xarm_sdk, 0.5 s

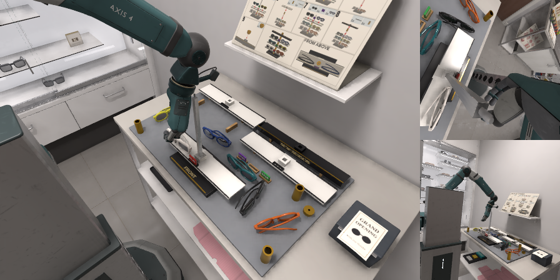R -28 -402 243, 64 6 -77, -66 56 -50, 21, tips 15 29 124, 21 65 125, 4 65 125. Base. Camera -504 -162 712, 55 -44 -71, -65 -76 -3
arm.set_servo_cartesian([-27.7, -401.6, 242.8, -146.8, 23.6, -116.0])
arm.set_gripper_position(188)
arm.move_thumb(14.6, 28.8, 123.9)
arm.move_index(20.7, 64.9, 125.0)
arm.move_middle(4.1, 65.2, 124.9)
base.move(0.0, 0.0, 0.0)

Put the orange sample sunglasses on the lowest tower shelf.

arm.set_servo_cartesian([-28.7, -401.4, 242.8, -146.7, 23.7, -115.9])
arm.set_gripper_position(186)
arm.move_thumb(14.7, 28.6, 123.9)
arm.move_middle(4.2, 64.7, 124.9)
base.move(-140.4, -0.1, 0.1)
